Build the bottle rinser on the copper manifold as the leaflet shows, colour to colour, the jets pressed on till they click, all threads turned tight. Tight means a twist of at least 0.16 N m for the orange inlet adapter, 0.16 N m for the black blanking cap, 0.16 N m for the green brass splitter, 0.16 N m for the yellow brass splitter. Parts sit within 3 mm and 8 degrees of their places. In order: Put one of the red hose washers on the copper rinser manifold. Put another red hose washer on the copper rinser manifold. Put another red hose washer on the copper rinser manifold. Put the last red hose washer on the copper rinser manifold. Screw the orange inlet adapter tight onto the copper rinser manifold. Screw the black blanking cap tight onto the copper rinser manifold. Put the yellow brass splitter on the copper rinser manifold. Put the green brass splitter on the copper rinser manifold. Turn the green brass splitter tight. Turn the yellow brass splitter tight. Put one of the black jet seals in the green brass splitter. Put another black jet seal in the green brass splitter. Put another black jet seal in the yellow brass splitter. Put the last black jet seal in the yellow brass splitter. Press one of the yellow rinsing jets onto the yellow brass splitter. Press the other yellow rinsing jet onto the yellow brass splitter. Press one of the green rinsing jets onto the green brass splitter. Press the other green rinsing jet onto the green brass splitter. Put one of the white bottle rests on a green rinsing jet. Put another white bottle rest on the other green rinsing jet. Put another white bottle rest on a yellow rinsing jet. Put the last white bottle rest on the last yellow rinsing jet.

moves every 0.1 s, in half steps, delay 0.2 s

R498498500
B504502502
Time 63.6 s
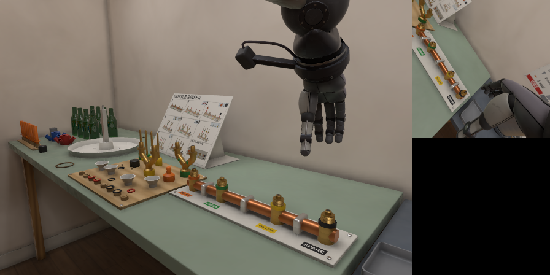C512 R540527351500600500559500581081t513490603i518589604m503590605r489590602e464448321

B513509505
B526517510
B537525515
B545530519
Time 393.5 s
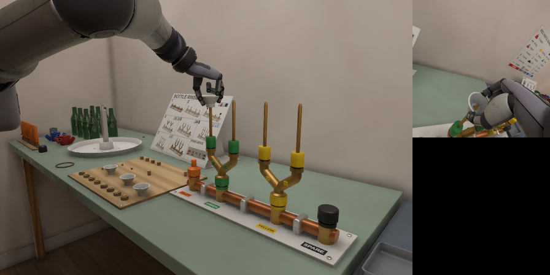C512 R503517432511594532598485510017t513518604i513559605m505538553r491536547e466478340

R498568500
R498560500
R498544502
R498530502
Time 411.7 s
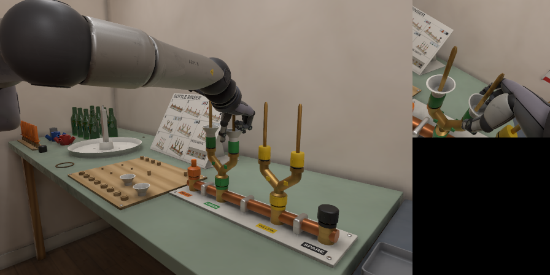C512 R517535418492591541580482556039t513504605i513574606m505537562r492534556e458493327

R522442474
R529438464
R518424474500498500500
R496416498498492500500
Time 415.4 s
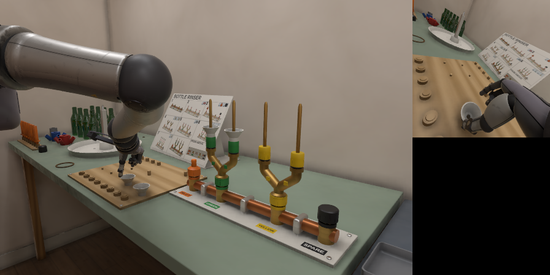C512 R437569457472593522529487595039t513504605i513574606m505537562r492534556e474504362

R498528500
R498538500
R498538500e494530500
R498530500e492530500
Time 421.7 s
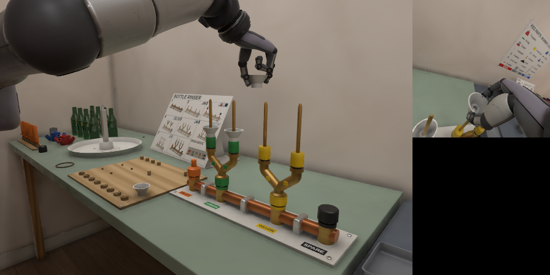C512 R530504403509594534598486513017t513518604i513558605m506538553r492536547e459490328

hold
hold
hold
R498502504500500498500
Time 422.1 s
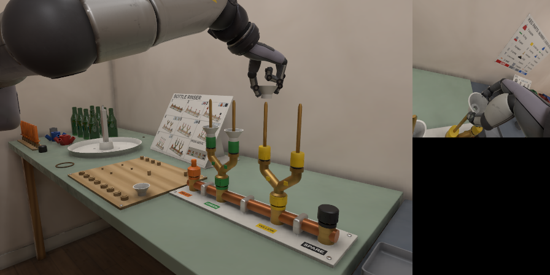C512 R533509401511594534599486509017t512518604i513558605m506538553r492537547e458490327

R498506504500500496500
R496514504500500496500
R496522502
R498528502
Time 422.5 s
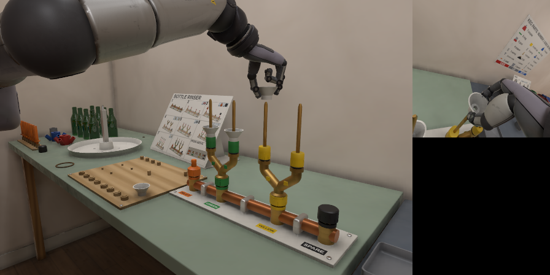C512 R533509401512593533598484509017t512518604i513558605m506538553r492537547e458491327

R498532500
R498544502
R498560502
R498572502
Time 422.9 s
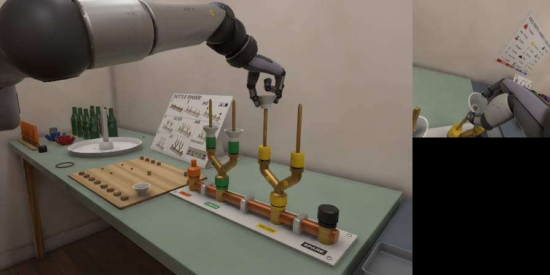C512 R533515401512593534598484509017t512518604i513558605m506538553r492537547e457491326

R498574500
R498568500
R498560500
R498544502
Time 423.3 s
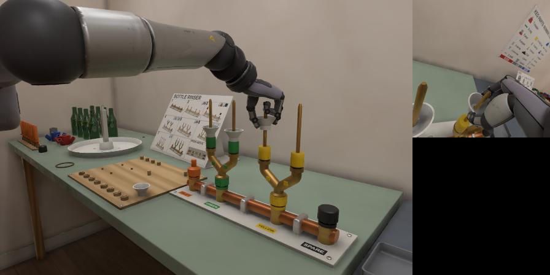C512 R533528401512593534598484509017t512518604i513558605m506538553r492537547e457493325

R500528502
R500514502
hold
hold
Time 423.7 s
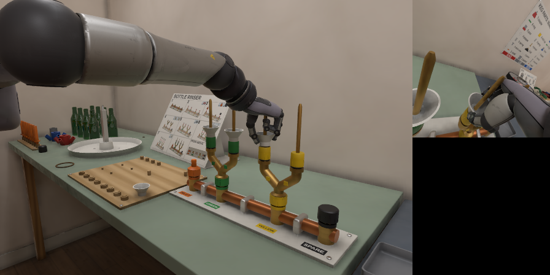C512 R533535401512593534598484509017t512518604i513558605m506538553r492537547e457493326

hold
Rt500505499i501495499
Rt500499500i500499500
Rt500499500i500501500
Rt500498500i500503500
Rt500497500i500504500
Rt500492500i500509500m500499502r500499502
Rt500487500i500514500m500499505r500499504
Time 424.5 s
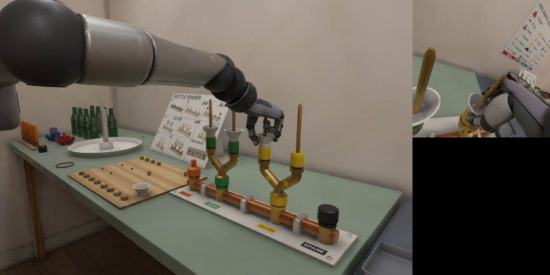C512 R533536401512593534598484509020t512516604i513560605m506538553r492537547e457493326

Rt500491500i500511500m500498506r500499504
Rm500499506r500499505
Rm500500504r500499504
Rm500501503r500499504
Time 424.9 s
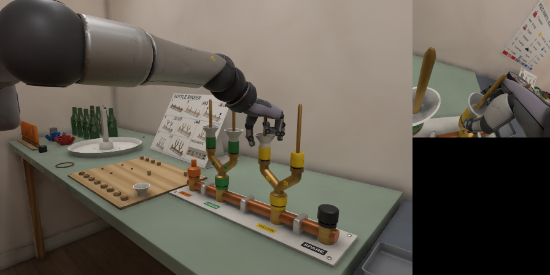C512 R533536401512593534598484509037t512505604i512573605m506536557r492535550e457493326

hold
hold
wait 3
R498486500
R498470500
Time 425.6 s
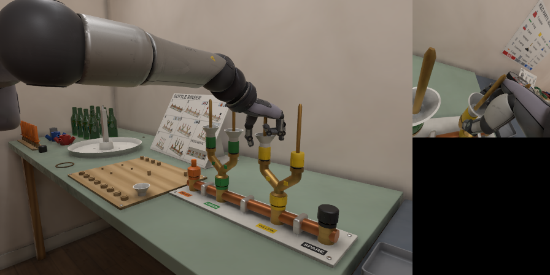C512 R533536401512593534598484509039t512504604i512574605m506537562r492534555e457493326

R498454494
R500446484
R503442466
R501442450
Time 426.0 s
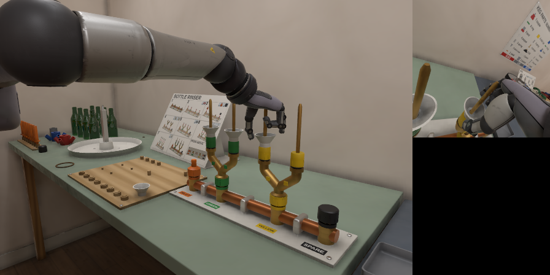C512 R533530400513593534598483509039t512504604i512574605m506537562r492534555e456493325

R475454448500492500500e463506463
R443468455500484500500
R410494479500476500500
R392516502500470500500
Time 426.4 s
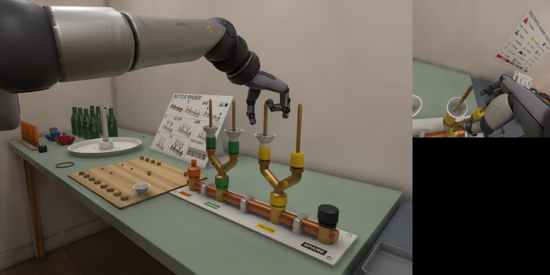C512 R531521392512593534598484512039t512504604i512574605m505537562r492534555e452494321

R384534524500466502500
R383544536500462502500
R387548544500460504500
R391548548500456504500
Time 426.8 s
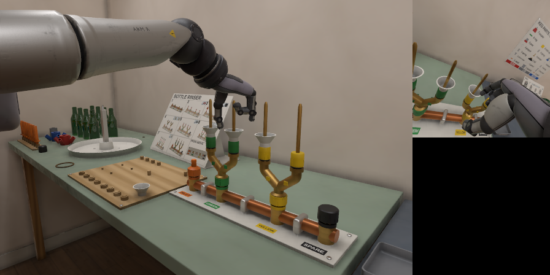C512 R512524392506593535594483529039t512504604i512574605m506537562r492534555e441497313

R397548552500456504500
R401548556500456502500
R405548559500456502500
R407548561500456502500
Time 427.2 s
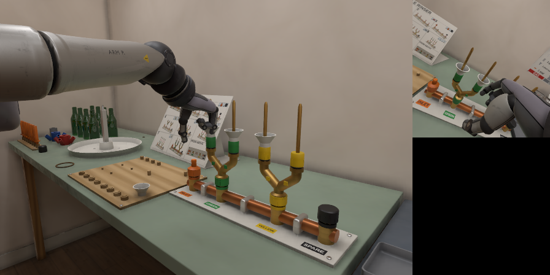C512 R493533401495593535584485553039t512504604i512574605m506537562r492534555e435498310

R411552565500456502500
R413554569500456502500
R415556573500456502500
R417558575498458502500
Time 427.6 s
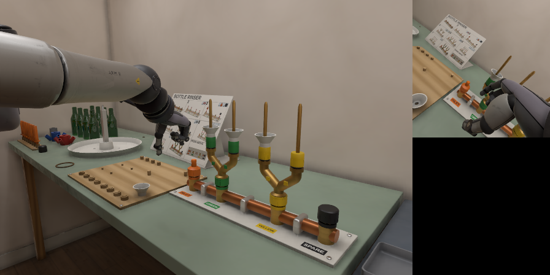C512 R476542411485593532566485573039t512504604i512574605m506537562r492534555e437498311

R421564579498460500500
R425568581498464500500
R437576575500468500500
R449580565500474502500
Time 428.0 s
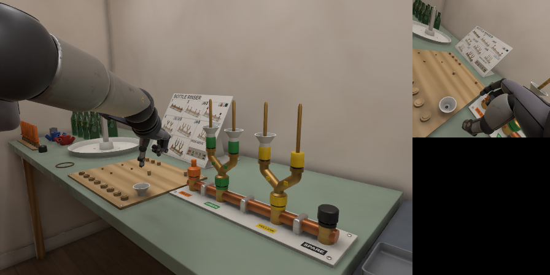C512 R461553425477594526545486588039t512504604i512574605m506537562r492534555e450496320

R467572545500480502500
R480556528500486500500
R492532512
hold
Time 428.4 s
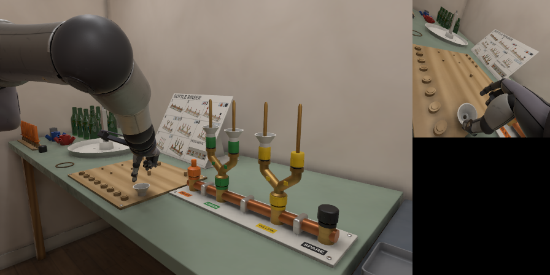C512 R453567435472593522531487594039t512504604i512574605m506537562r492534555e465495336

hold
hold
R500502498
R500510498
R500526498
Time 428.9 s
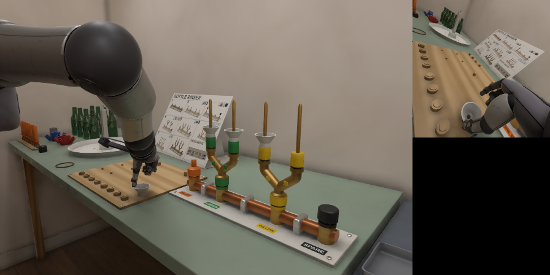C512 R453569436472594522529487595039t512504604i512574605m506537562r492534555e467496340

R500538500
R498540502
R498532502
R498518500
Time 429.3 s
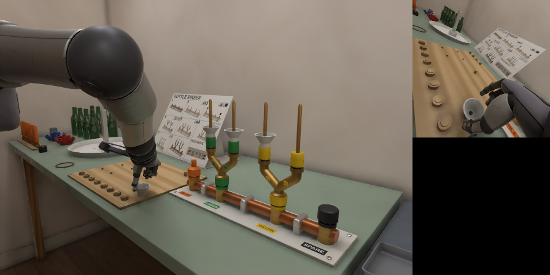C512 R453573436472594522529487595039t512504604i512574605m506537562r492534555e467498341

hold
hold
R498500502
hold
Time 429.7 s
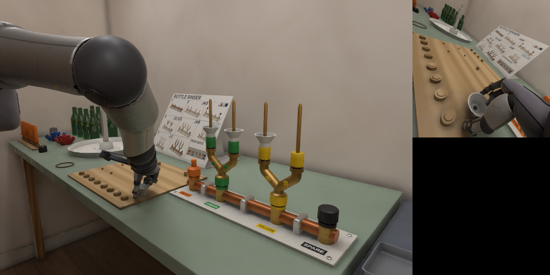C512 R453578436472594522529487595039t512504604i512574605m506537562r492534555e468500342

hold
Rt500506500i500495500
Ri500494500
Rt500506500i500494500
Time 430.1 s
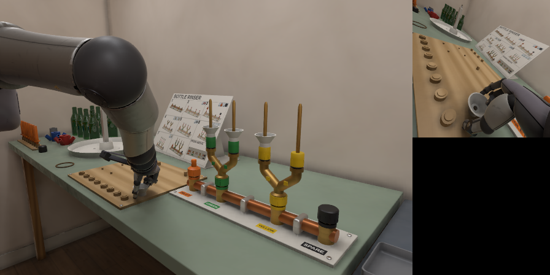C512 R453578436472594522529487595039t512504604i512574605m506537562r492534555e468500342

Rt500505500i500494500
Rt500505500i500495500
Ri500495500
Rt500504500i500495500
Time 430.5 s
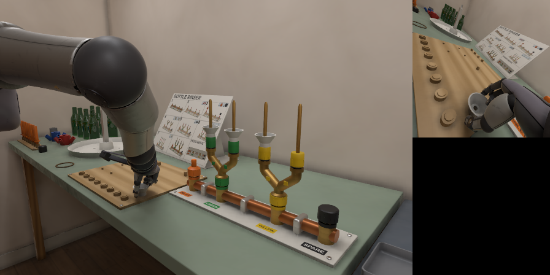C512 R453578436472594522529487595028t512511604i513566605m506537562r492534555e468500342

Ri500496500
Rt500504500i500496500
Ri500496500
Rt501500500i500499500
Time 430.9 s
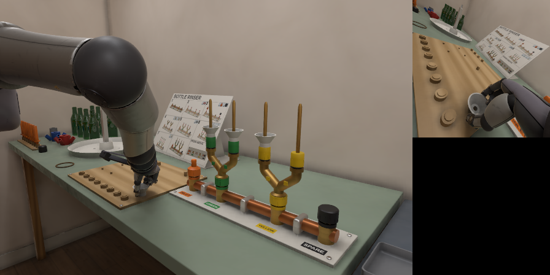C512 R453578436472594522529487595021t512515604i513561605m506537562r492534555e468500342

Rt501504500i501495499m500500499r500500499
Rt501509499i501491498m500500497r500500497
Rt500511498i501490498
Rt500511498i501490498m500500497
Rt500511498m500500497r500500498
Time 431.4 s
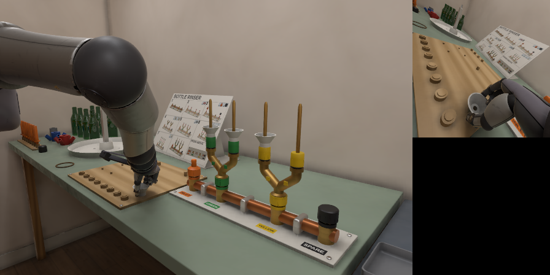C512 R453578436472594522529487595019t513517604i513559605m506537561r492534554e468500342

Rr500500498
Rm500500497r500500498
hold
Rm500500498r500500498
R498496500t501510498m500500498
R500488500
R500474502m500501498r500501498
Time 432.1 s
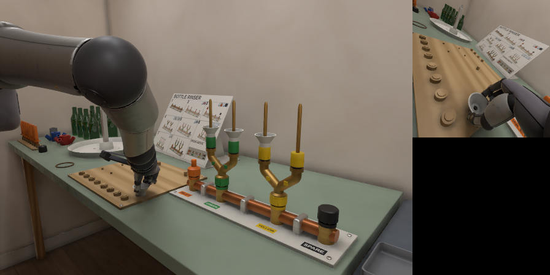C512 R453578436472594522529487595017t512518604i513558605m506537555r492534550e468500342

R500458502
R500446500500502500500
R506432492500506500500
R514422482500512500500
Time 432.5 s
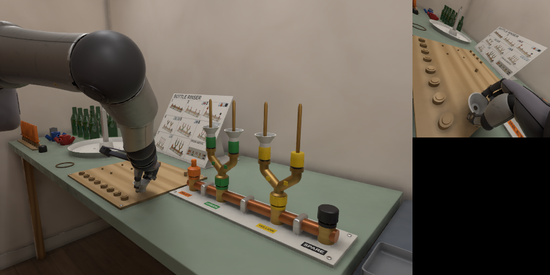C512 R453574436472594522529487595017t512518604i513558605m506538553r492535548e468498341

R531414464500520500500
R545412451500528500500
R559414441500534500500
R569420437500538500500e421512429
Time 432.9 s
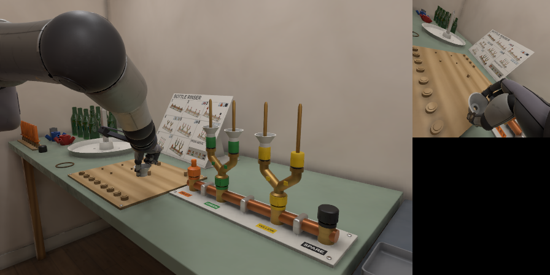C512 R456561433474594524536487593017t512518604i513558605m506538553r492535547e462495332

R575428439500540500500e429510443
R581434441498542500500e441514457
R581438445500542500500e454512473
R581442449500542500500e464512477
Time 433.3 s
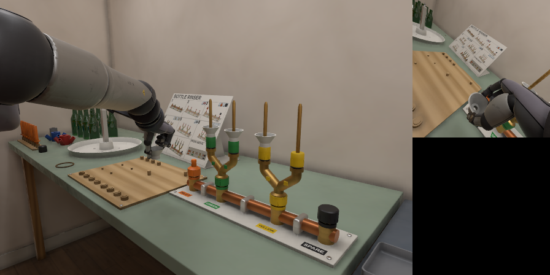C512 R468546422480594529555486582017t512518604i513558605m506538553r492535547e448497318

R581446451500542500500
R581448455498544498500
R581450457498544498500
R581452459498544498500
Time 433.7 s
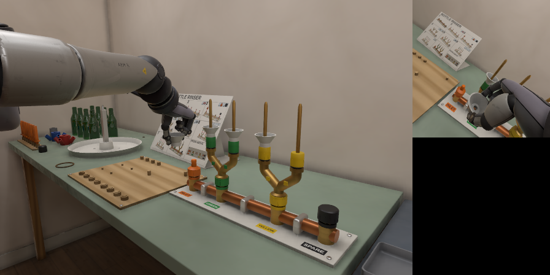C512 R483536412488593534575486565017t512518604i513558605m506538553r492535547e441499313

R583452459500542500500
R587452459500542500500
R589452461500542498500
R591452461498544498500
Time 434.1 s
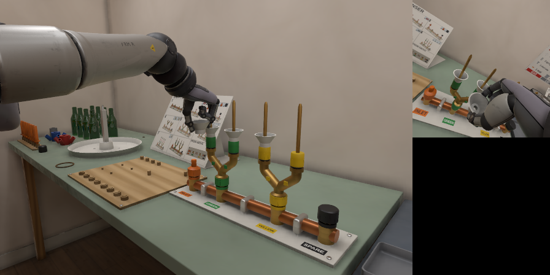C512 R498527404497594535590487543017t512518604i513558605m506538553r492535547e441499314

R597450464498544498500
R601450464498542498500
R605452464498540498500
R607454466500538498500
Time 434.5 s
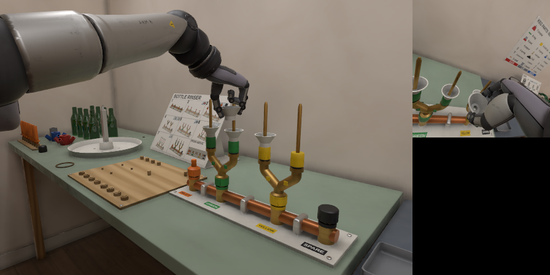C512 R515518396507594534598486517017t512518604i513558605m506538553r492535547e446497317

R607458468500534498500
R600466472500530498500
R580482479498522500500
R556494487498514500500
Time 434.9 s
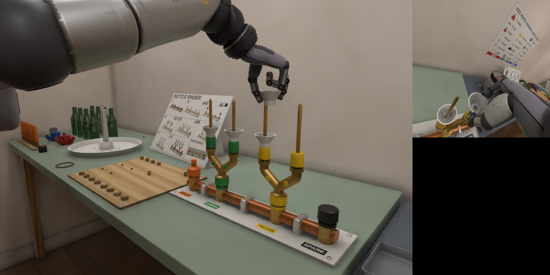C512 R535510390515594532599486494017t512518604i513558605m506538553r492535547e455493324

R530502494
hold
R500500500
R498498500500500498500
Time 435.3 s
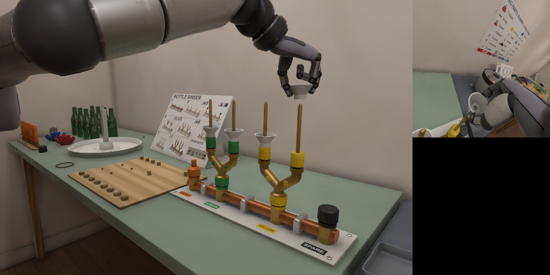C512 R547508386518594529598487484017t512518604i513558605m506538553r492535547e460490329

hold
hold
R496502502
R496506504500500502500
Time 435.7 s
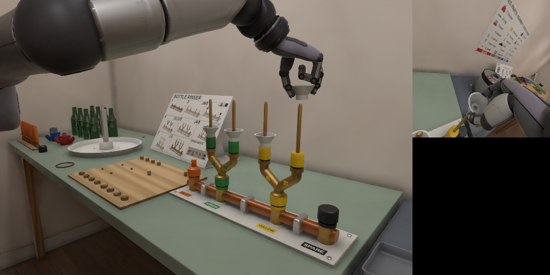C512 R547508386518594529598486484017t512518604i513558605m506538553r492535547e460490329

R496514504
R498522502
R498528502
R498532500
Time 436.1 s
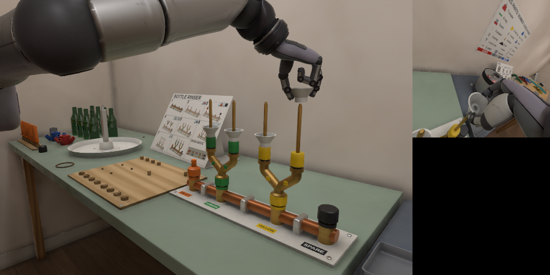C512 R547510387518594529598487484017t512518604i513558605m506538553r492535547e460490329

R498544502
R498560500
R500570502
R500574500
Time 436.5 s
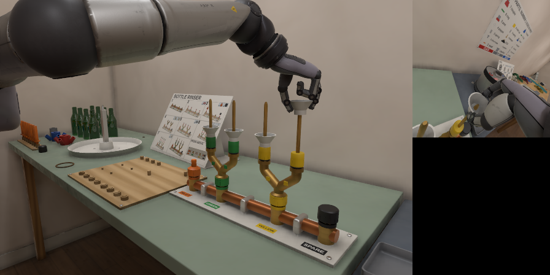C512 R547517387518594529598487484017t512518604i513558605m506538553r492535547e459491328

R498568502
R498560500
R498544502
R498528502
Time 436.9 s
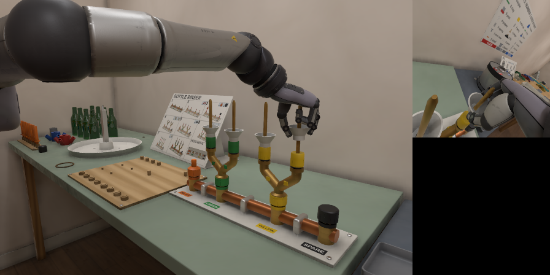C512 R547530386517594529598487484017t513518604i513558605m506538553r492535547e459492328

R498514502
hold
hold
hold
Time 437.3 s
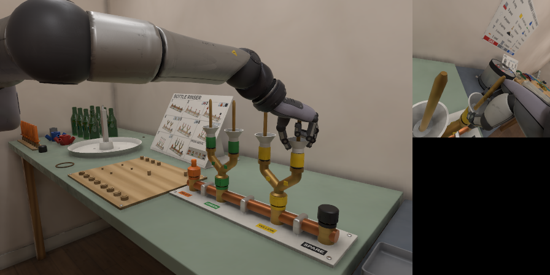C512 R547535387517594529598487484017t513518604i513558605m506538553r492535547e459493328

Rt500505499i500496499
Rt500499500i500499500
Rt500499500i500501500
Rt500498500i500503500
Rt500497500i500504500
Rt500492500i500509500m500499502r500499502
Rt500488501i500513501m500500505r500499504
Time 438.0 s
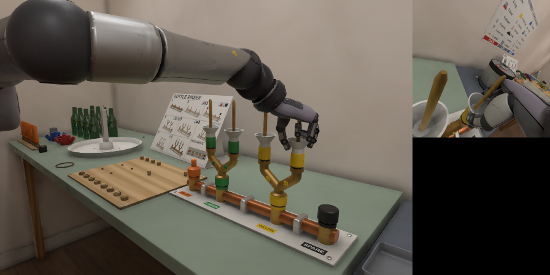C512 R547535386517594529598487484021t512516604i513560605m506538553r492535547e459493328

Rt500491501m500500505r500499506
Rm500500505
Rm500500504r500500504
Rm500499504
